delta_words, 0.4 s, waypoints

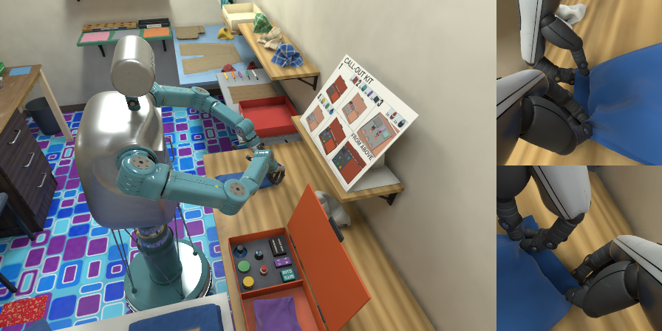R 118 998 1008, -6 100 -5, 75 8 66, 0, tips 17 45 122, 23 56 124, 4 55 124. L 65 998 1088, 0 100 0, -85 0 53, 0, tips 16 -44 121, 20 -57 124, 4 -54 123. Base. Camera 1012, 0 66 75, 100 0 0

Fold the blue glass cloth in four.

R down 1 tipaway 0t502518490i497484493m500495498 L left 1 down 4 away 2 tipaway 0t502480491i500516494m501505498 B500500500
